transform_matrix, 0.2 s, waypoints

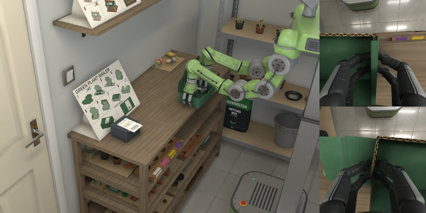R 561 -114 16, 1 -3 -100, 0 100 -3, 0, tips 18 -7 145, 18 6 145, -18 6 145, -18 -6 146. L 580 95 16, 2 0 -100, 12 99 0, 8, tips 18 12 145, 18 -11 144, -18 -11 144, -18 12 144. Base. Camera -120 1999 1306, 36 -76 -55, -90 -44 2
right matrix: -1.000 -0.004 0.010 0.561 -0.004 1.000 -0.030 -0.114 -0.010 -0.031 -0.999 0.016; gripper: 0.000; thumb: 0.018 -0.007 0.145; index: 0.018 0.006 0.145; middle: -0.018 0.006 0.145; ring: -0.018 -0.006 0.146
left matrix: -0.992 0.123 0.019 0.580 0.123 0.992 0.000 0.095 -0.019 0.002 -1.000 0.016; gripper: 0.008; thumb: 0.018 0.012 0.145; index: 0.018 -0.011 0.144; middle: -0.018 -0.011 0.144; ring: -0.018 0.012 0.144
base: 0.000 0.000 0.000

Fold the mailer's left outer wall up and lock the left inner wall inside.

right matrix: -1.000 -0.005 -0.013 0.554 -0.005 1.000 -0.024 -0.114 0.013 -0.024 -1.000 0.001; thumb: 0.018 -0.006 0.145; index: 0.018 0.005 0.145; middle: -0.018 0.005 0.145; ring: -0.018 -0.005 0.146
left matrix: -0.992 0.126 0.012 0.579 0.125 0.992 -0.005 0.094 -0.012 -0.004 -1.000 0.016; gripper: 0.007; thumb: 0.018 0.012 0.146; index: 0.018 -0.010 0.144; middle: -0.018 -0.012 0.144; ring: -0.018 0.013 0.144
